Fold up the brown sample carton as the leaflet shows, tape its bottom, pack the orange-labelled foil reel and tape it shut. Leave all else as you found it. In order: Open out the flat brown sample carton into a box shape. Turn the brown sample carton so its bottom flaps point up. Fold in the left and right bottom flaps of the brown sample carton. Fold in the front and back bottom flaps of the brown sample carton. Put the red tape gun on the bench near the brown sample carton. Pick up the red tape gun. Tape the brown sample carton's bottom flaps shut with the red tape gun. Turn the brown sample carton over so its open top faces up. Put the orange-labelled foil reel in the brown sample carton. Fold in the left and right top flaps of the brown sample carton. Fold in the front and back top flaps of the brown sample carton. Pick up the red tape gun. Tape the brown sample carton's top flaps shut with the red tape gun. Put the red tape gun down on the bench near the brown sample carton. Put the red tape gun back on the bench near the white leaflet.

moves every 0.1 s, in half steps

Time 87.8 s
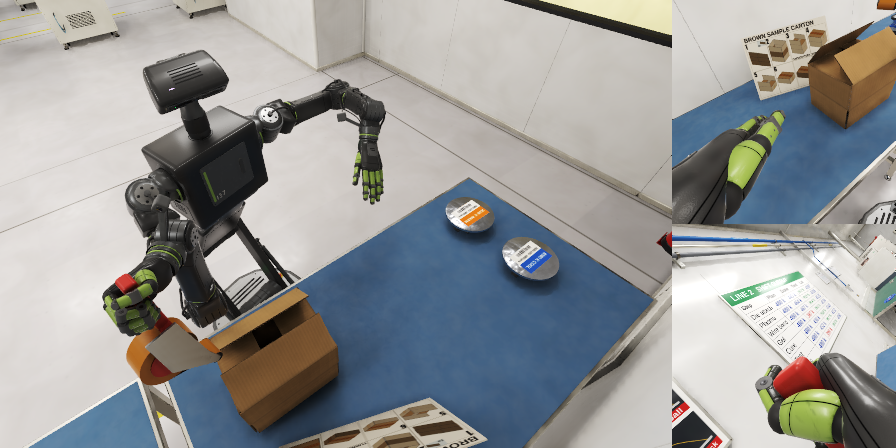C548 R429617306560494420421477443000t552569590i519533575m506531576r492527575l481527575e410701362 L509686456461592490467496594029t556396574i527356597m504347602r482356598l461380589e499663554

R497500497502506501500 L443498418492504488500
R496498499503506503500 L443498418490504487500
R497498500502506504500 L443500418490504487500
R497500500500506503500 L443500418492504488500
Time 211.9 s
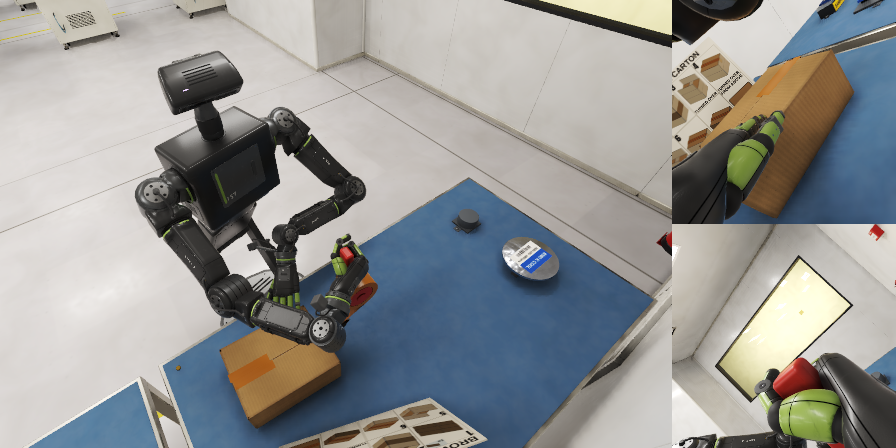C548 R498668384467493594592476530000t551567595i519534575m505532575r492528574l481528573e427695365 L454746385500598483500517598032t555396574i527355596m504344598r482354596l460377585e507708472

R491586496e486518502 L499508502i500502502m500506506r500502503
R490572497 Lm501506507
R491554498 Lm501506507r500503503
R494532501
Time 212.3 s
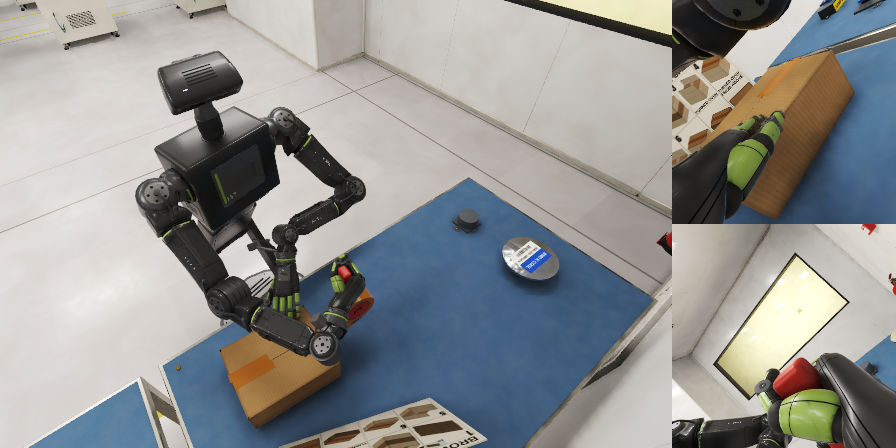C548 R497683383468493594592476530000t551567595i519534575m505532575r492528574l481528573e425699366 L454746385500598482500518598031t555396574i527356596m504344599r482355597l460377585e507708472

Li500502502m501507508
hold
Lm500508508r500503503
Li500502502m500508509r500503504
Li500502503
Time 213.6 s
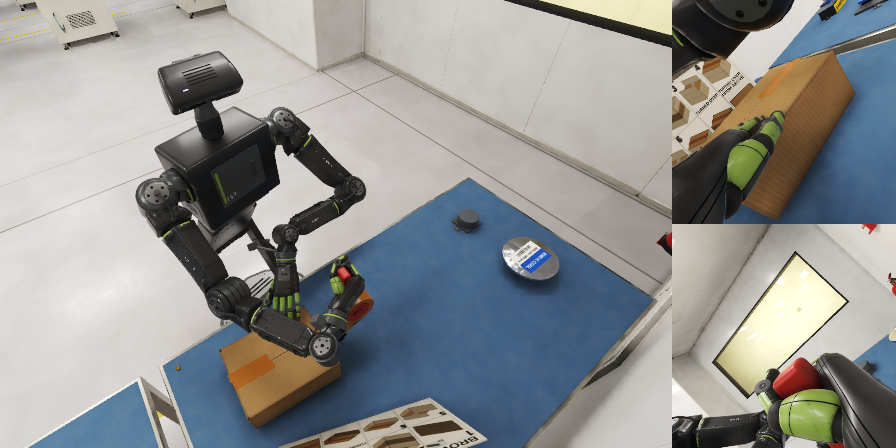C548 R496684383468495595592476530000t551567594i519534575m505532575r492528574l481528573e424700366 L454745385500598482500518598030t555396574i527357597m505346601r483355598l460377585e507708472

R462500477497504500500 Lm500510510
R463498480 Lm500510511
R466496482 Li500501501
R469498484498500499500 Li500502502m501510511
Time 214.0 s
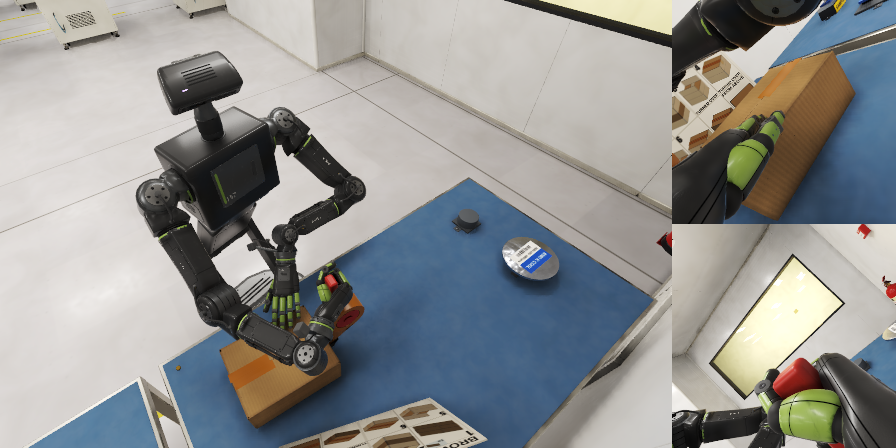C548 R488684378469495595593476529000t551567595i519534575m505532575r492529574l481528573e417703363 L454745385500598482500518598030t555396574i527357597m504346601r482356598l460377585e507708472

R469496484 Lm501510510r500501501
R466496482 Lm500509509
R472498484 L498512503510498500500i499502502
R484498491 Lm500511511
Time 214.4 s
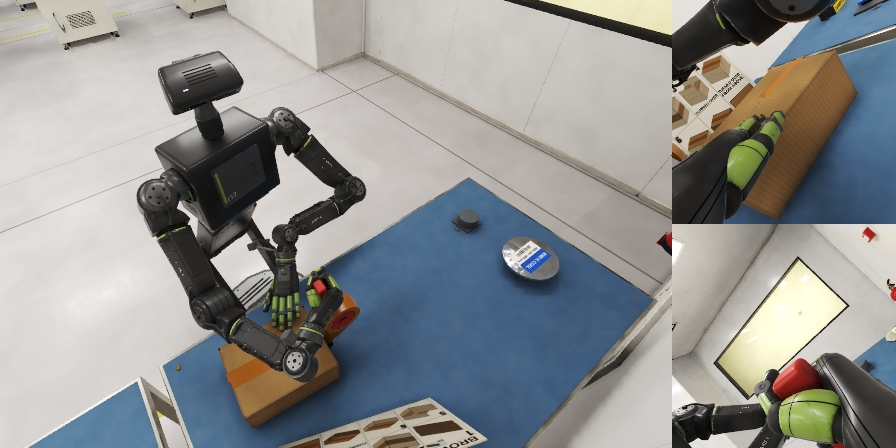C548 R483684375469495595592474529000t551566595i519534575m505533576r492529575l481528574e413705362 L453745385500598482500518598029t555396574i528358598m506345601r483355598l460377585e507708472

R492490497
R496474499 Lm498511511r499501501
R498462499 Lm498512511
R498456499
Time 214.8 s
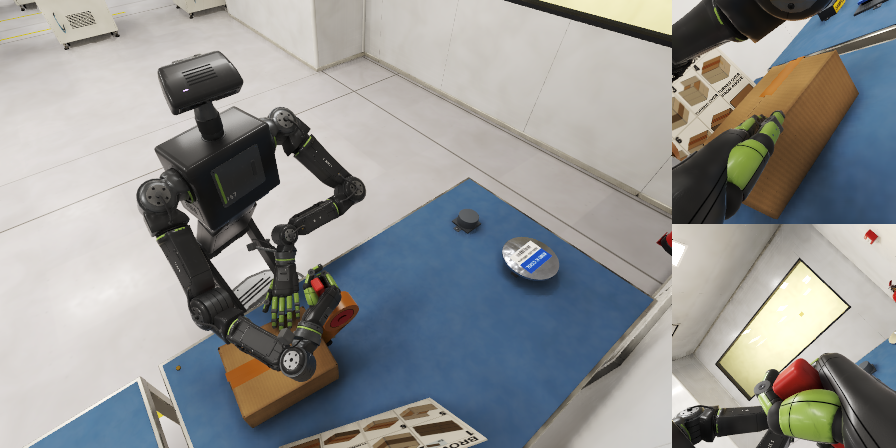C548 R482680374469494595592473529000t551566595i519534575m505533576r492529575l481528574e413704361 L453745385500598482500518598029t555396574i527358598m506346601r482355598l460377585e507708472

R499456502 Li498501502
R502458504e495480484 Lm498512512
R506462505 Lm498513512
R506468505 Li499499500m498513513
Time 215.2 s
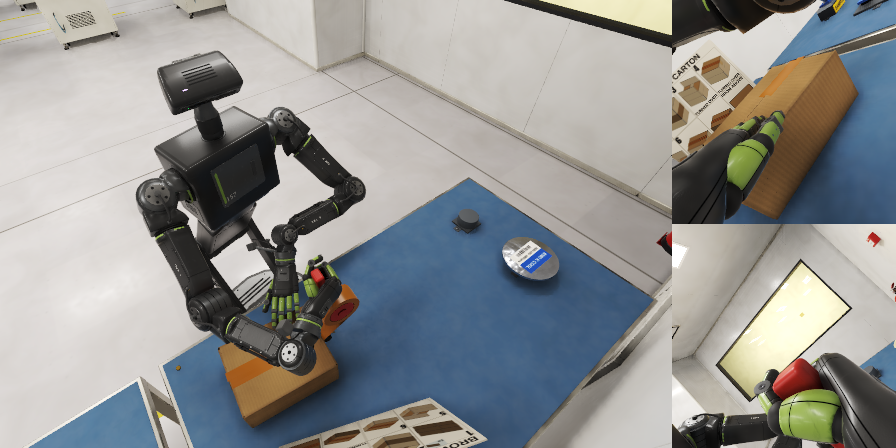C548 R483671375469494595592474529000t551566595i519534575m505533576r492529575l481528574e413701359 L453745385500598482500518598029t555396574i526358598m505346601r482356598l460377585e507708472

R506478505
Lm498513513r500500501
R500494503 Li500502503m497513513
Li500503503
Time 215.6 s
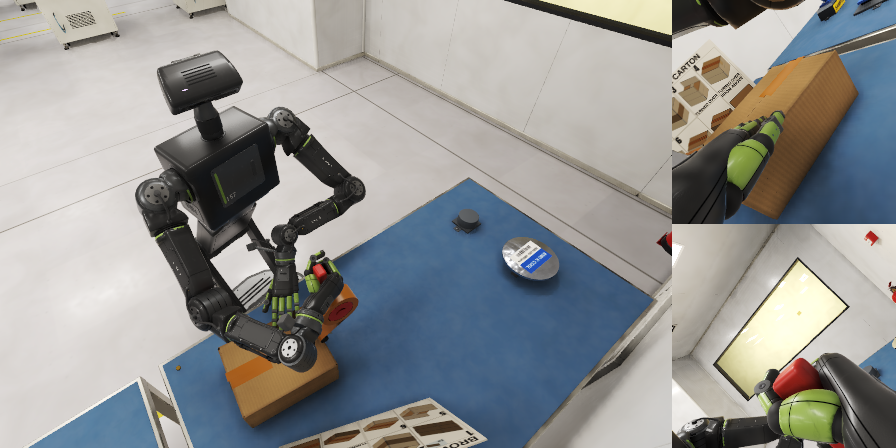C548 R484669375469495595593476529000t551566595i519534575m505532575r492529574l481528573e414700359 L453745385500598482500518598030t555396574i526357598m505346601r482355598l460377585e507708472

hold
Li500501501
L502512507i501499498
R502496504 Lr500500499
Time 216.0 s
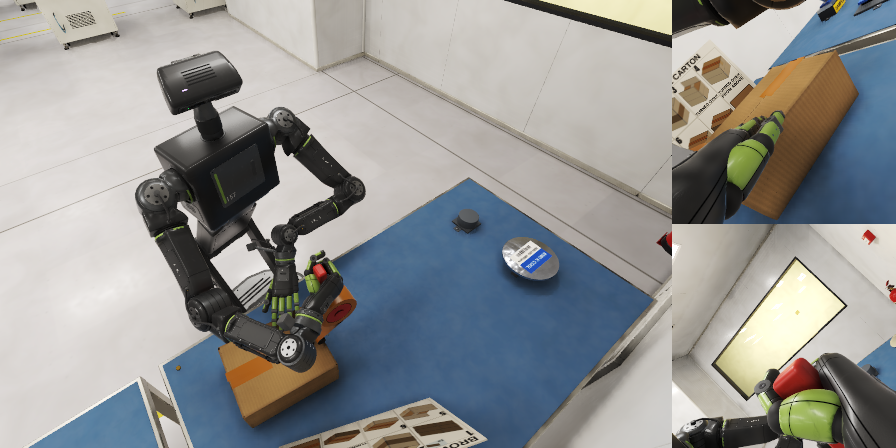C548 R484669375470495595593477528000t551567595i519534575m505532575r492529574l481528573e414700359 L453745385500598482500518598030t555396574i526357597m505346601r482355598l460377585e507708472

Li501499498m497513513
Li500499500
Lr501499498
hold
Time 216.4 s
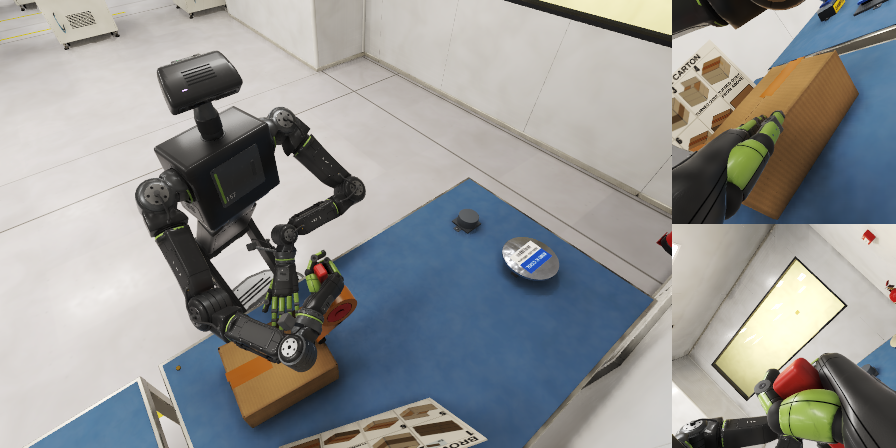C548 R484669375470495595593477528000t551567595i519534575m505532575r492529574l481528573e414700359 L453745385500598482500518598030t555396574i527356596m505346602r482356599l460377585e507708472

R499498502
R499502502 Li500501500r500499497
R498506503 Lr500499497
Lm496513512r500498496
R497504500 Lr500497495
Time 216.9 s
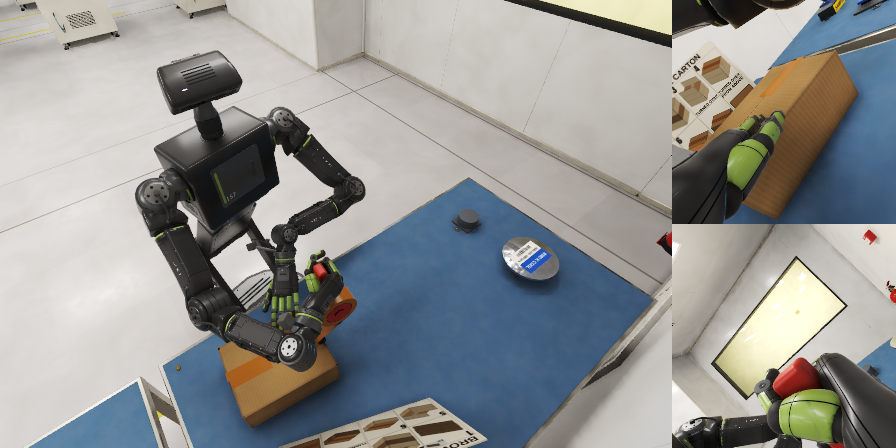C548 R484669376470496595593477529000t551567594i519534575m505532575r492529574l481528573e414700359 L453745385501598482500518598029t555396574i527357597m505346602r482356599l460377585e507708472

R497502498 Lr500497494
R495502496 Lr500496493
R491500496 Lr500496492
R485500494 Lm496514513r500496494
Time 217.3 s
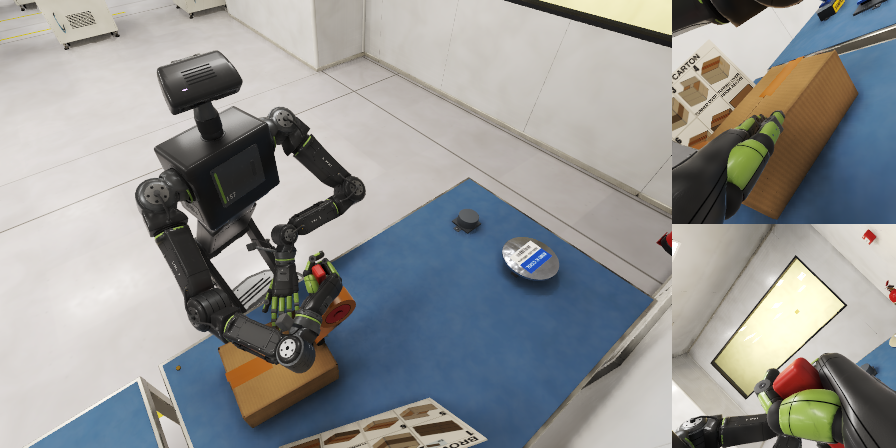C548 R483669375470496595593477529000t551567594i519534575m505532575r492529574l481528573e413700358 L453745385500598482500518598030t555396574i527357596m504346601r482354597l460377585e507708472

R480500490 Lr500500499
R475500486 Lr500503505
R468500483
R461500478 Lm497514514r500503504
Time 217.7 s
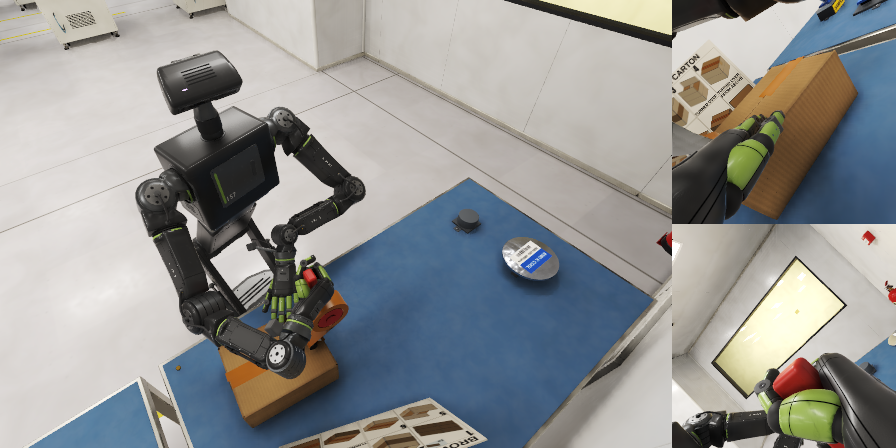C548 R477669371470496595593477529000t551567594i519534575m505532575r492529574l481528573e409701357 L453745385500598482500518598030t555396574i527357596m504346601r482354596l460377585e507708472

R458500476
R457500478 Lm497515514
R457498478
R458498476
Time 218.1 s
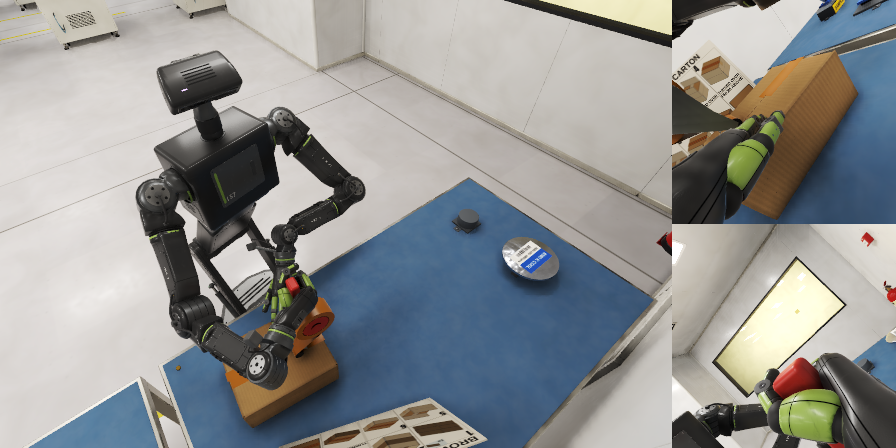C548 R468669366470496595593477529000t551567594i519534575m505532575r492529574l481527573e403702355 L453745385500598482500518598030t555396574i527357596m504346602r482355598l460377585e507708472

R460498477
R458498479
R458498479
R460498477500502500500
